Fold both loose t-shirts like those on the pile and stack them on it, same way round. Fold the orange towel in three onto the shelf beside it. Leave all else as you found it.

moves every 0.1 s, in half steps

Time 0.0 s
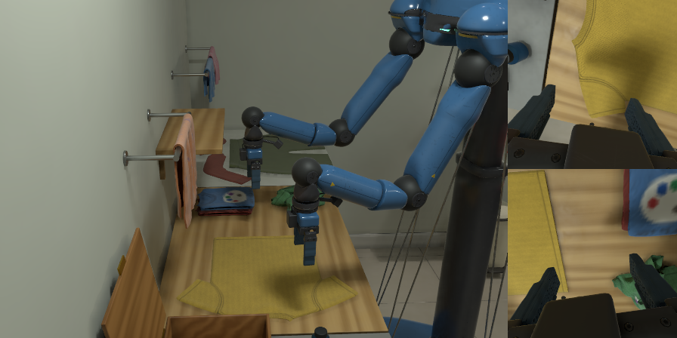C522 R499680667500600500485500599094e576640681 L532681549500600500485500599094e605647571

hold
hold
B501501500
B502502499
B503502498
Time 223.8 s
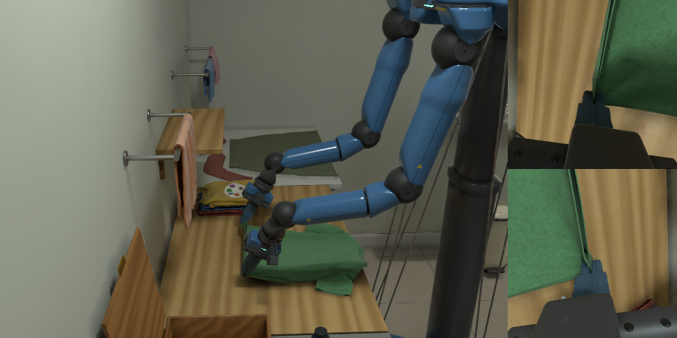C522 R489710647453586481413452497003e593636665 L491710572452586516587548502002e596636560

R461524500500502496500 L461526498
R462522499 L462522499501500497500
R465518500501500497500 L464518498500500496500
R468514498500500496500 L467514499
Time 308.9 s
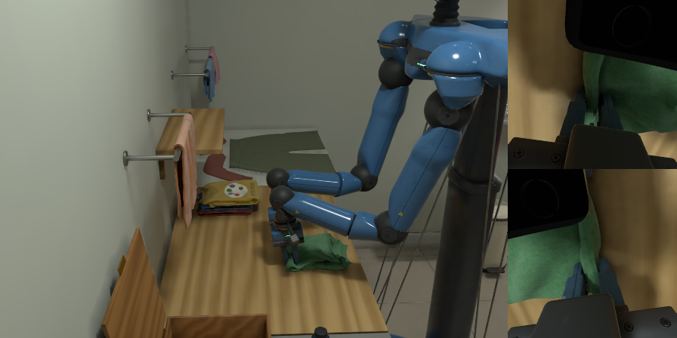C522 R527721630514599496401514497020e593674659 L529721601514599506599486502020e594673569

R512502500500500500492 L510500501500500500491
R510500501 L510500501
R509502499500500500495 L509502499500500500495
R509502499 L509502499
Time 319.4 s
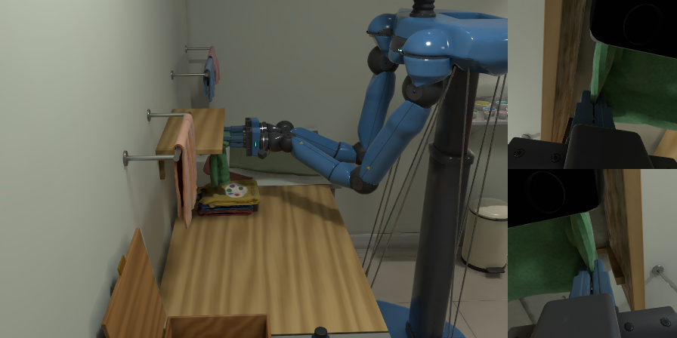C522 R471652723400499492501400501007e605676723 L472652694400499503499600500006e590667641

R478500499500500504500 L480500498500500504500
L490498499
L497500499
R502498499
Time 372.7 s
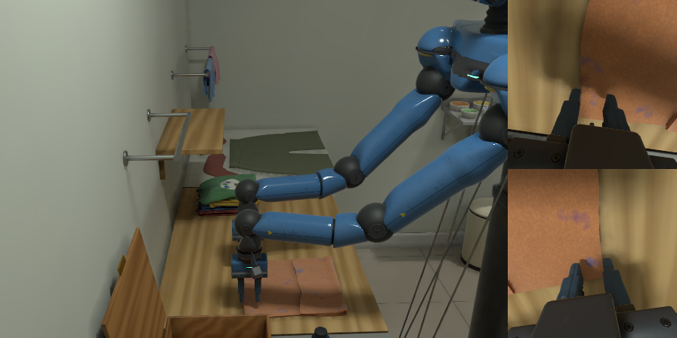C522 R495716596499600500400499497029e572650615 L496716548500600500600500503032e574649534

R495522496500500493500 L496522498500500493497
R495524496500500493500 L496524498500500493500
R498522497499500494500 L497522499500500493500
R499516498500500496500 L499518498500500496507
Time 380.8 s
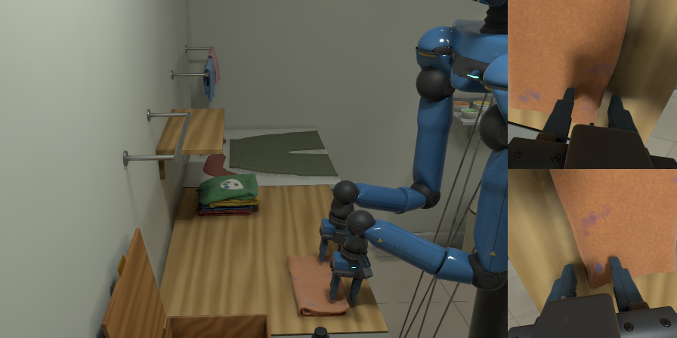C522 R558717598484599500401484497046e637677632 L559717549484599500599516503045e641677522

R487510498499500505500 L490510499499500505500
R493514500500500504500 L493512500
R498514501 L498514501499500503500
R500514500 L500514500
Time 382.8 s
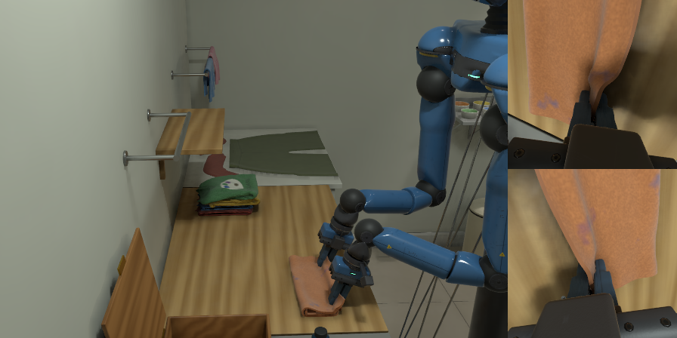C522 R552721597465594499406465498010e642676634 L554721549466594499594534502009e647676519

R493500500500500500495 L492502498500500500495
R494500501502500499495 L495504499500500500495
R496500500502500499495 L495504499
R497500499500500500495
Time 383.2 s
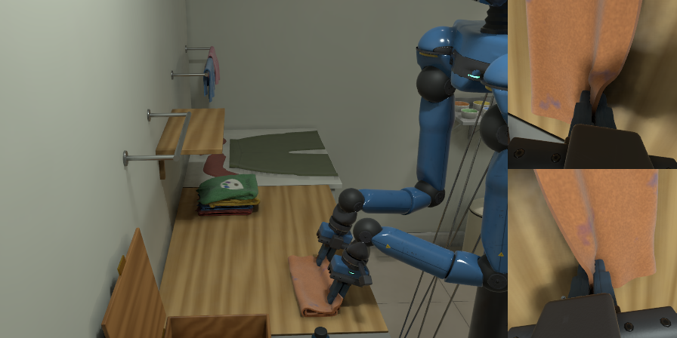C522 R551721597466594499406466498009e642676634 L553720549465594500594535502008e646676519

R498500501500500500495 L498504497499498498500
R498502501
hold
hold
hold
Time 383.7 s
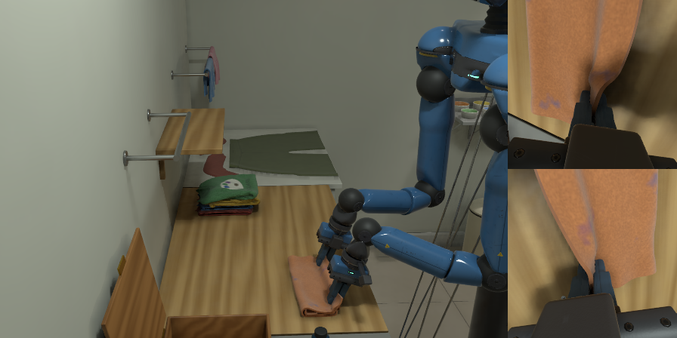C522 R551721597466594499406466498009e642676634 L553720549466594499594534503008e646676520

R491492501499498503500 L489496497500500504500
R484482500500498507500 L482486497500500507500
R478474499502500511500 L477478497499500510500
R478470499501500513500 L476472498498500513500
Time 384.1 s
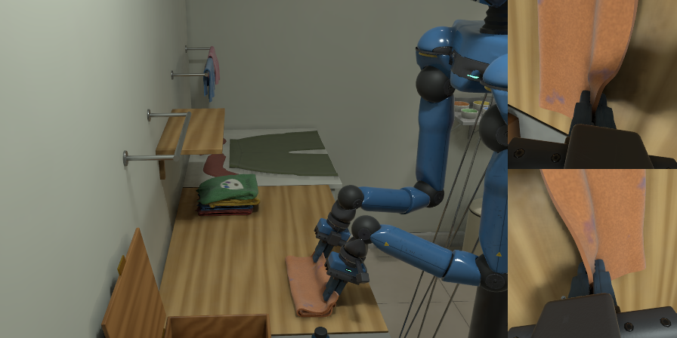C522 R547716597461592499408461497009e641676634 L549717549461592499592539502008e645676520

R478466499499500514500 L476466498499500514500
R477464500499500514500 L476460498500500516500
R475458501500500516500 L476458498499498517500
R475454501500500519500 L474456499499498517500
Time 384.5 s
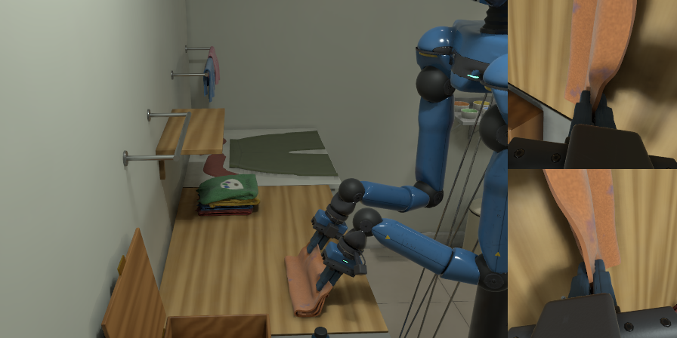C522 R543709597452588499412452497009e640676633 L545709549452588499588548502008e645676520

R477452500499500517500 L476452498499500517500
R478448499499500514500 L477446497499500514500
R479444501501500513500 L478444499499500514500
R481440500501500513500 L479440501499500514500
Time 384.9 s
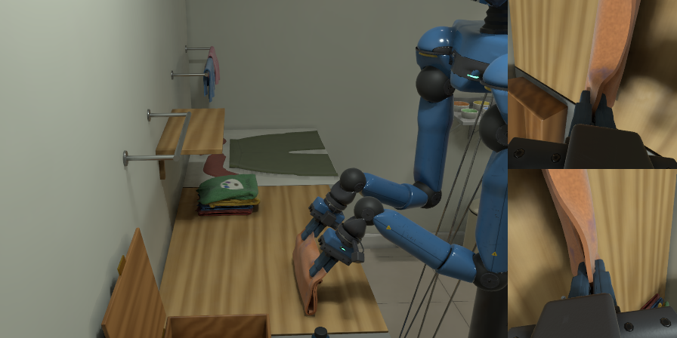C522 R538696597442582498418442497009e639676632 L539696549442581499581558502008e643676521

R481436500499500514500 L481436500498500513500
R481432500500500516500 L481434500499500514500
R481432500500500516500 L481432500499500514500
R478430499499500514500 L480430498499500514500
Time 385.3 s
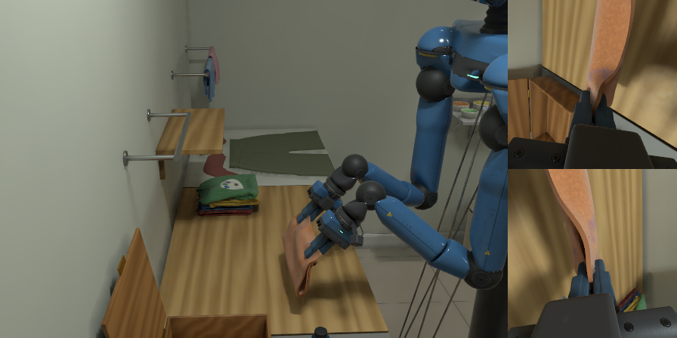C522 R534681597434575498425434497009e635677630 L535681549434575499575566502008e639677523

R479428501499500514500 L478426499499498514500
R477426500500500516500 L478428499499498514500
R477426500499502514500 L478428499499500514500
R477426500500502512500 L477426500500500512500
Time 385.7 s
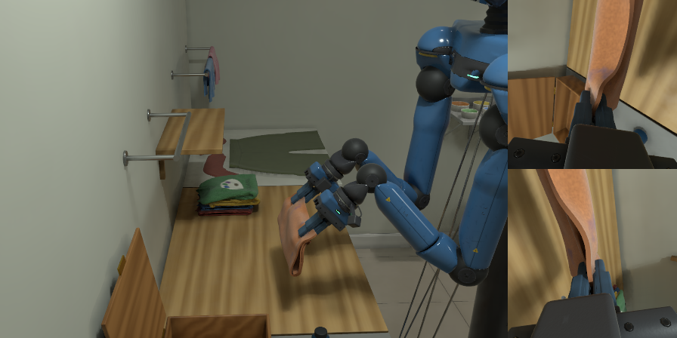C522 R529665597427568498432427498009e627676626 L530665549427568498568573502008e631676526

R478426502500500512500 L477426500500500512500
R476428503500500512500 L475428501500500512500
R476428503501500513500 L476428503500500512500
R477428505501500513500 L478428502500500512500
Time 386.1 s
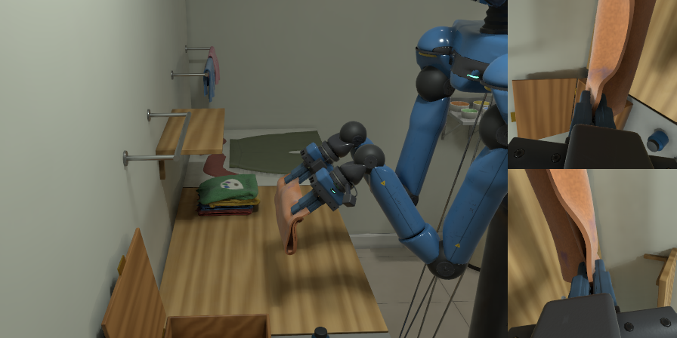C522 R523649597422562498438422498009e617674621 L524649549422562499562578502008e619674530

R477428505498500513500 L479430503498500513500
R477430505498500513500 L477430505498498513500
R477432505500500512500 L477432505500498512500
R479434503500500512500 L479434503499500510500
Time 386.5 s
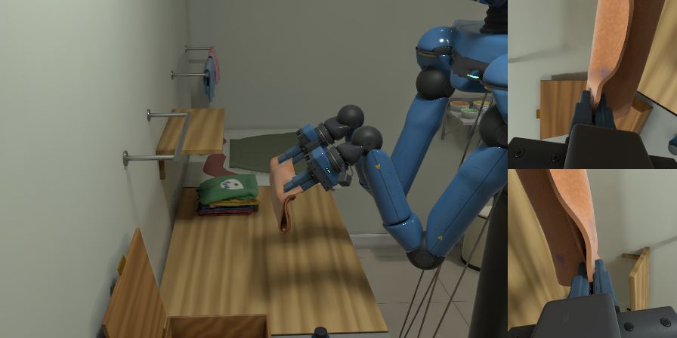C522 R518634598417556498444417498009e605670617 L520634550417556498556583502008e608670535

R480436505500500512500 L479436503499500510500
R480438505499500510500 L479438503499500510500
R480440505499500510500 L480440505502500511500
R483444506501500509500 L481444504501500509500
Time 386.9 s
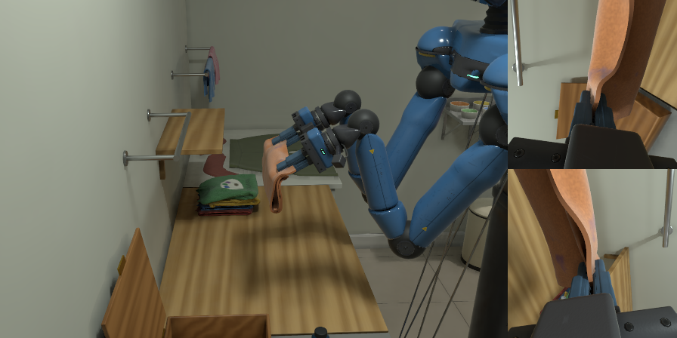C522 R514621599414550497450414498009e595665613 L515621551413550498550587502008e597665539

R483446506501500509500 L483448503499500510500
R484450505499502510500 L484450505499500510500
R484454505499502510500 L484454505500500507500
R486456504501500509500 L486458504500500507500
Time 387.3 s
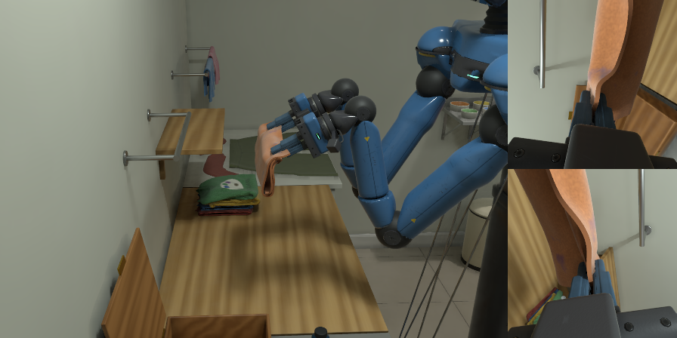C522 R510611600411546498454411499009e586660611 L511611552411546498546589501008e589659543

R489460504500500507500 L488462503500500507500
R489464504500500507500 L489464504500500507500
R490468503500500507500 L490468503
R492474502 L492474502500498504500
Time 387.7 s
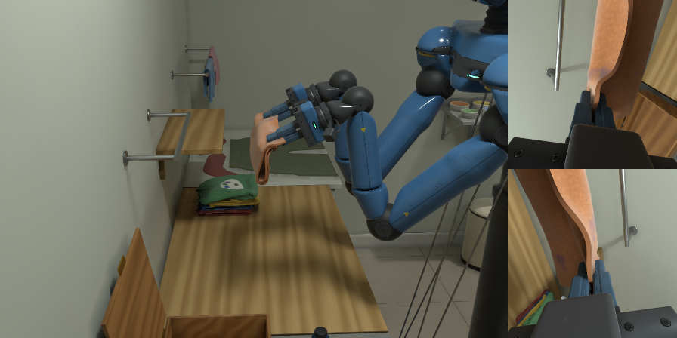C522 R508603601409542498458409499009e581656610 L509604553410543498543591501008e584655545

R497484502500500504500 L496484500
L500494500499500503500
hold
R500498500
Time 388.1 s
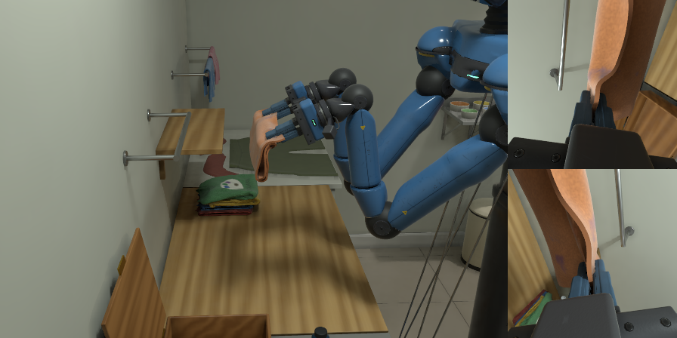C522 R507602601409541498459409499009e580655609 L508602553409541498541591501008e583654546

hold
B500498500
B500492500
B500485500
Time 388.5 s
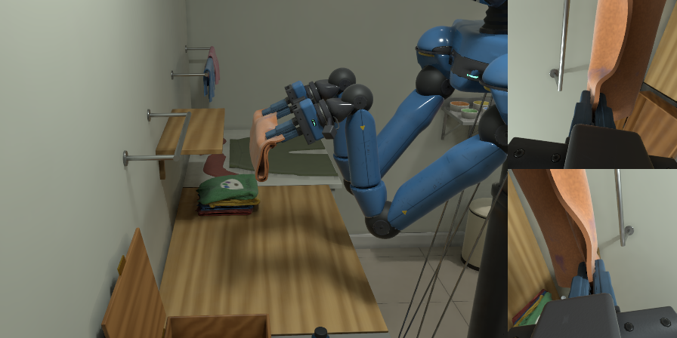C522 R507602602409541498459409498009e580655611 L508602554409541498541591501008e583654547

B500477500
B500470499
B499463499
B499457500
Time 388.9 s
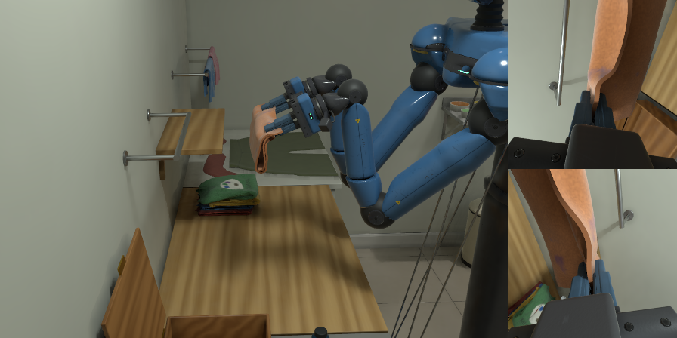C522 R507602617409541498459409499009e579655624 L508602569409541498541591501008e583654560

B500452500
L501498502 B500449499
B499445499
B499442500
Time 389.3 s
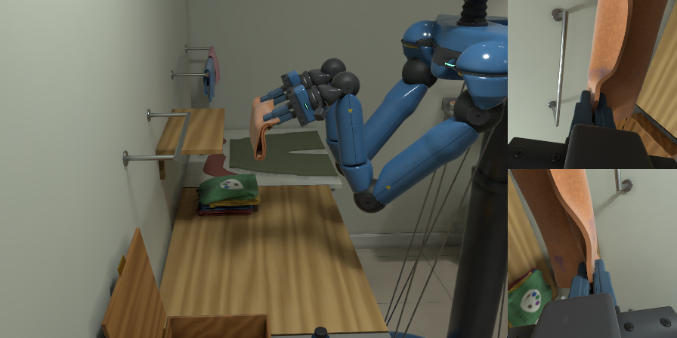C522 R506602641409541498459409499009e579655646 L507602593409541498541591501008e582654583

B500439500
B500438499
B500439499
B499441499
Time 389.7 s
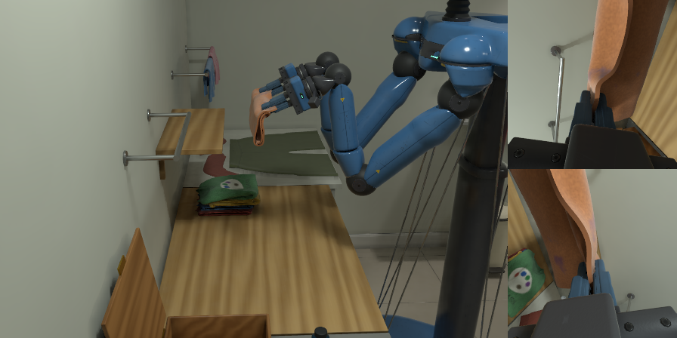C522 R506602669409541498459409499009e578655674 L507602621409541498541591501008e581654610

B499442499
R502498496 B500445499
B500449500
B499454500
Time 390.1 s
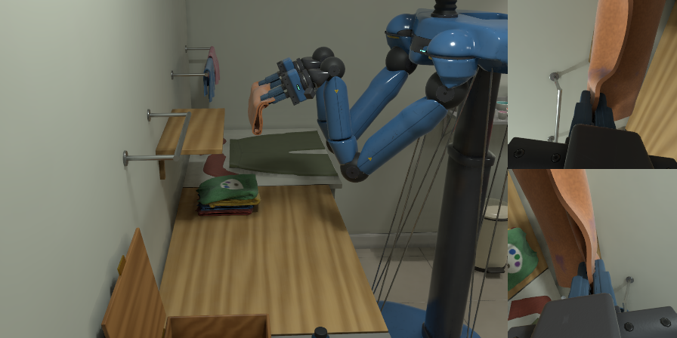C522 R505602693409541498459409499009e578655698 L506602645409541498541591501008e581654634

B499459499
B500465499
B500472500
B500479500
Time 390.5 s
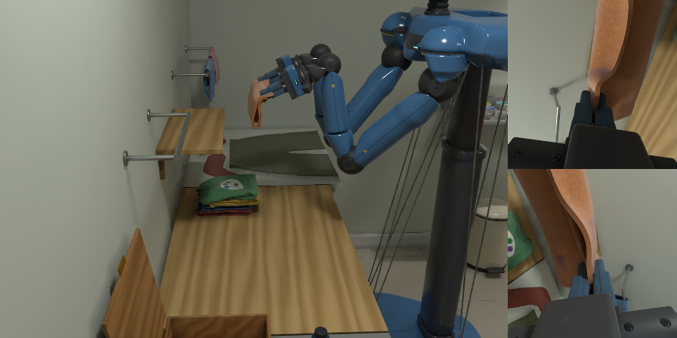C522 R505602708409541498459409499009e578655714 L506602660409541498541591500008e581654650

B500486500
hold
hold
hold
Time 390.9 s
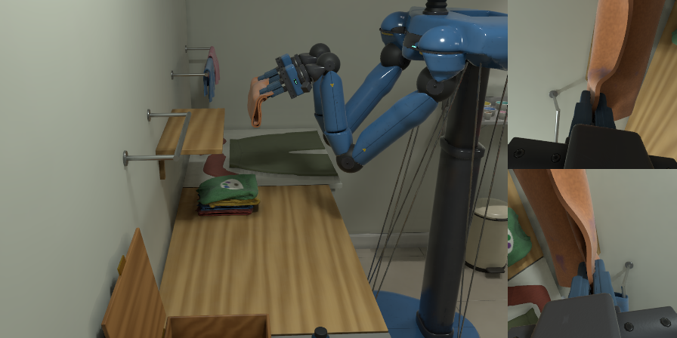C522 R505602710409541498459409499009e578655718 L506602662409541498541591501008e581654654

hold
hold
hold
hold
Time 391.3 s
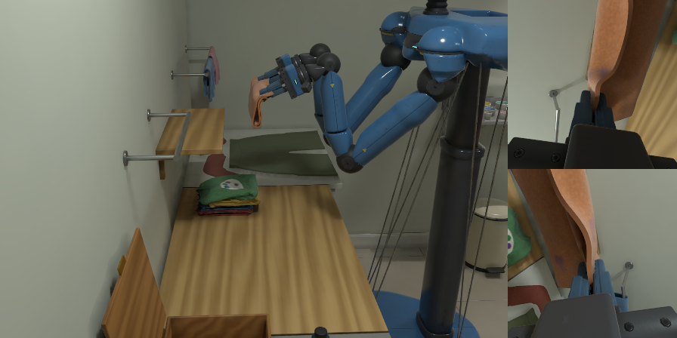C522 R505602710409541498459409499009e578655718 L506602662409541498541591501008e581654654

hold
hold
R501498497500500500500 L501500497500500500500
hold
